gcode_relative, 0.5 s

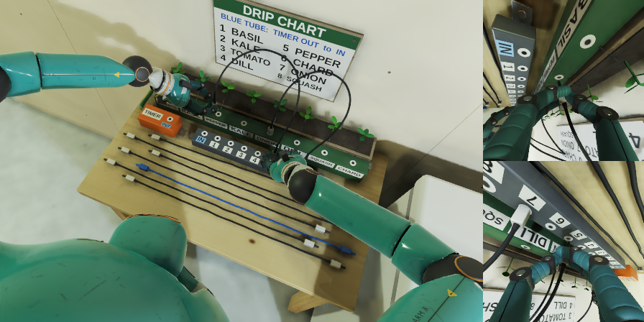R 537 -90 799, 59 38 -71, -70 69 -21, 0, tips 0 -9 145, 12 -2 143, -12 14 147. L 607 143 827, 41 -58 -70, 89 40 20, 0, tips 0 11 146, 12 3 142, -12 -12 147. Base. Camera 91 -140 1567, 45 15 -88, 38 -92 3

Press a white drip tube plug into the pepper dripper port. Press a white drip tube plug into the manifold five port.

T1 G91 G1 X5.2 Y3.4 Z-4.8 A-2.2 B-1.1 C0.0 S0.5
T2 G91 G1 X3.7 Y-7.7 Z-5.0 A3.2 B-1.9 C0.0 S0.0
